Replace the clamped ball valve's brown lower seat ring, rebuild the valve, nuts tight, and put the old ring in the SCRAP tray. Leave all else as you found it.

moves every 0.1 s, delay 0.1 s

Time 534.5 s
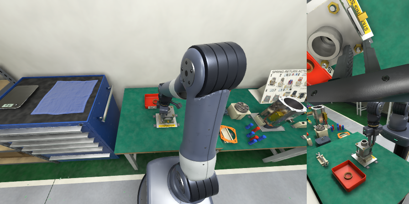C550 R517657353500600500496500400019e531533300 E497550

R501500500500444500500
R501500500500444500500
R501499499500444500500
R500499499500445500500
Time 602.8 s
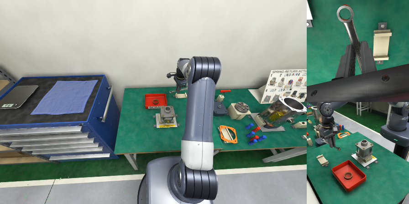C550 R546654405500600500469500595012e543555330 E497550

R474489455499489500500
R473491455499489500500
R473492454500490500500
R473494454500490500500
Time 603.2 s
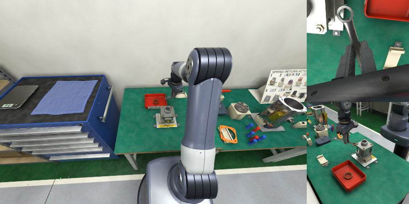C550 R535649386500600500454500589012e537542316 E497550

R473496454499490500500
R473498454499490501500
R473498454500490501500
R473499454500491500500
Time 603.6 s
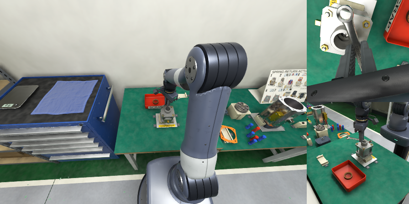C550 R523648366500600500441500581012e533534302 E497550

R474500454499491500500
R474502455499490500500
R473504455500490501500
R474509457500490501500
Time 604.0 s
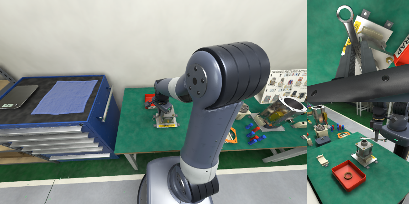C551 R508650345500600500430500572012e527531287 E497550

R477513461500490500500
R486517476499493500500
R494519490
R499513499500499501500
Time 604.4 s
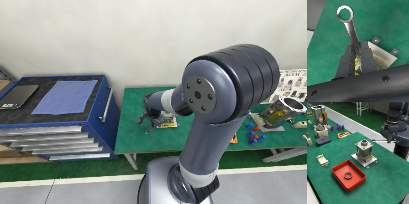C550 R498655329500600500421500561012e524530283 E497550

hold
hold
hold
hold
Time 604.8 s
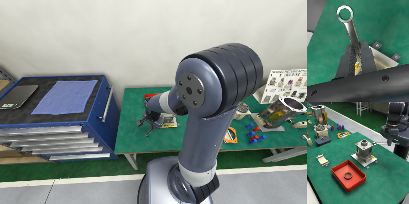C550 R498659328500600500421500561012e522531285 E497550

hold
hold
R501500501
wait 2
R501499499
hold
R501501499
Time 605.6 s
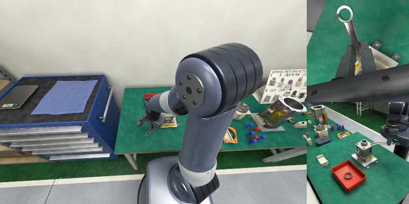C550 R498659329500600500421500561012e522531285 E497550

R501504499
R501505499
R501505500
R501503500
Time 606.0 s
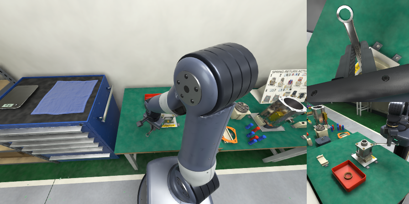C550 R498660328500600500421500561012e522531286 E497550

R500502499499500500500
hold
hold
R501499500
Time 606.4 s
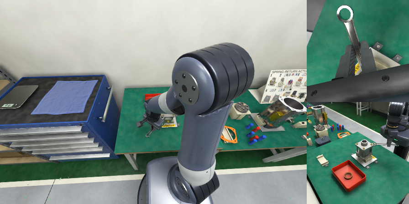C550 R498661328500600500421500561012e521531287 E497550

R501498500
R501497500
R501497501
R501497502
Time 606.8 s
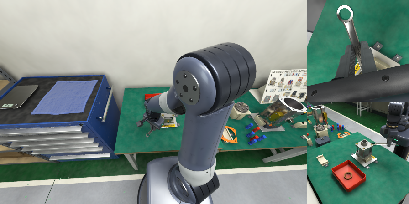C550 R498660328500600500421500561012e522531287 E497550

R502498503
R502499504500500500500
R503500506
R502500505
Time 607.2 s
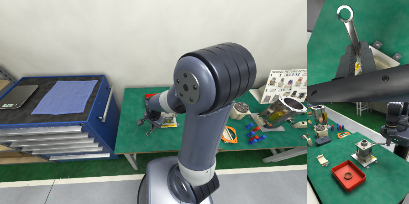C550 R499660330500600499421501561012e522531287 E497550

R502499504
R502499504
hold
R501499501
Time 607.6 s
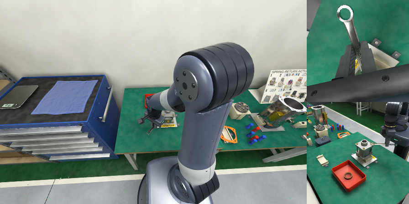C550 R500660332500600499421500561012e522532288 E497550

hold
hold
R492500507500512501500
R484500516500526501500
R481500524500536500500
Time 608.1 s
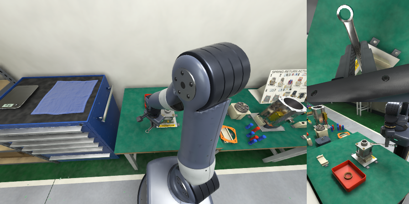C550 R497660334499600499430500571012e521532289 E497550

R482500531501542501500
R486500535501544501500
R492500538501544501500
R499500540501545501500
